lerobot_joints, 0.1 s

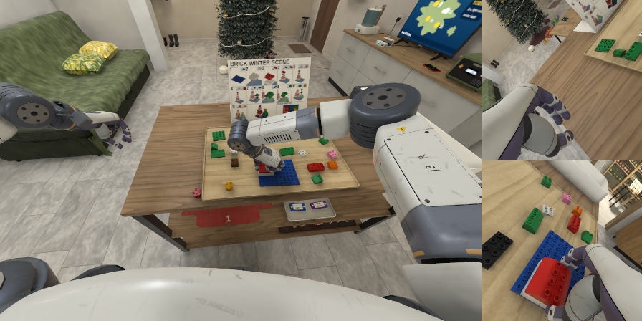R joints 94 6 -117 87 83 -99 163, 512 -63 842, 2 -1 -100, 15 -99 1, 57, tips 15 11 124, 23 83 125, 6 82 124, -10 43 55, -22 41 51. L joints 62 95 -59 116 84 -55 15, 465 430 992, 1 0 -100, -99 17 -1, 16, tips 15 -31 124, 24 -62 126, 6 -62 125, -10 -40 66, -22 -39 60. Torso joints 660. Base. Head 5 51. Camera 120 7 1366, 63 5 -78, 9 -100 0
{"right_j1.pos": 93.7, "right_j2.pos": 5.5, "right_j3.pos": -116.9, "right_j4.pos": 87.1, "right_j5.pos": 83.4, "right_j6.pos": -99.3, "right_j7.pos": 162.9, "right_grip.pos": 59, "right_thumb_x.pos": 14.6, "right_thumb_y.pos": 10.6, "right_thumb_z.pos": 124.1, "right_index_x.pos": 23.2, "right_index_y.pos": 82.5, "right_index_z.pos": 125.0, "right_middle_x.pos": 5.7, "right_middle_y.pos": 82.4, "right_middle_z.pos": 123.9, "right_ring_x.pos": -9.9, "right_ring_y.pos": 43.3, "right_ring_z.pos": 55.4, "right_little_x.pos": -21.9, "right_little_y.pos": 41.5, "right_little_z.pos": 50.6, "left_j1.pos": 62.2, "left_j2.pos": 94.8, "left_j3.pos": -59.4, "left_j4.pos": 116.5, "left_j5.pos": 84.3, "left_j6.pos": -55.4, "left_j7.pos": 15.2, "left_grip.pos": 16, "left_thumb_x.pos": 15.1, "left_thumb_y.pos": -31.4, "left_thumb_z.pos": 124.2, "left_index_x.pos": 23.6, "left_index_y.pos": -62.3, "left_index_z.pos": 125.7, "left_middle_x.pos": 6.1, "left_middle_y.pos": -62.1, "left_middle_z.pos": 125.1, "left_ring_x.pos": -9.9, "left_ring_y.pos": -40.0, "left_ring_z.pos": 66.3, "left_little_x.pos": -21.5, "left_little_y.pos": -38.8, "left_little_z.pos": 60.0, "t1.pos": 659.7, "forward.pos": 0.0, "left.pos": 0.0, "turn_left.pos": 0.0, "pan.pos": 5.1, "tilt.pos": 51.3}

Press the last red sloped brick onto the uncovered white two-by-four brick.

{"right_j1.pos": 92.7, "right_j2.pos": 5.3, "right_j3.pos": -117.5, "right_j4.pos": 86.5, "right_j5.pos": 83.2, "right_j6.pos": -98.5, "right_j7.pos": 162.6, "right_grip.pos": 44, "right_thumb_x.pos": 18.5, "right_thumb_y.pos": 56.3, "right_thumb_z.pos": 111.0, "right_index_x.pos": 21.6, "right_index_y.pos": 58.8, "right_index_z.pos": 121.2, "right_middle_x.pos": 6.0, "right_middle_y.pos": 60.9, "right_middle_z.pos": 119.0, "right_ring_x.pos": -10.2, "right_ring_y.pos": 42.6, "right_ring_z.pos": 55.6, "right_little_x.pos": -21.5, "right_little_y.pos": 41.5, "right_little_z.pos": 50.5, "left_j1.pos": 62.3, "left_j2.pos": 94.3, "left_j3.pos": -59.1, "left_j4.pos": 116.1, "left_j5.pos": 84.3, "left_j6.pos": -56.0, "left_j7.pos": 15.2, "left_grip.pos": 16, "left_thumb_x.pos": 15.4, "left_thumb_y.pos": -31.7, "left_thumb_z.pos": 124.5, "left_index_x.pos": 23.6, "left_index_y.pos": -62.2, "left_index_z.pos": 125.7, "left_middle_x.pos": 6.1, "left_middle_y.pos": -62.9, "left_middle_z.pos": 125.7, "left_ring_x.pos": -9.9, "left_ring_y.pos": -40.0, "left_ring_z.pos": 66.4, "left_little_x.pos": -21.4, "left_little_y.pos": -39.4, "left_little_z.pos": 59.7, "t1.pos": 658.2, "forward.pos": 0.0, "left.pos": 0.0, "turn_left.pos": 0.0, "pan.pos": 5.1, "tilt.pos": 51.3}
